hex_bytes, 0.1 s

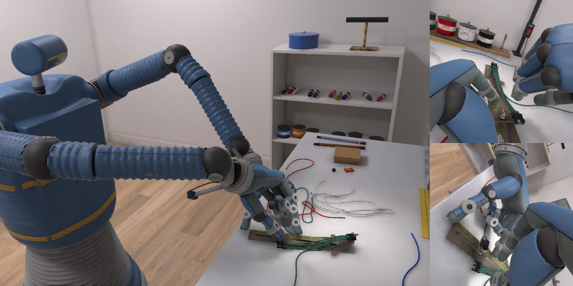R 160 645 910, 49 85 -20, 43 -4 90, 13, tips 26 48 198, 28 103 200, 11 70 120, -18 65 107. L 148 696 984, -16 64 -75, -97 3 23, 95, tips 27 9 198, 27 -152 202, 11 -70 118, -18 -65 105. Camera 729, -2 39 92, 100 4 0

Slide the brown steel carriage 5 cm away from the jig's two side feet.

85E8517D07D58237CBE978008008008008008008008008008008008007F17FA810800800800608800800800800800800800800800800800800
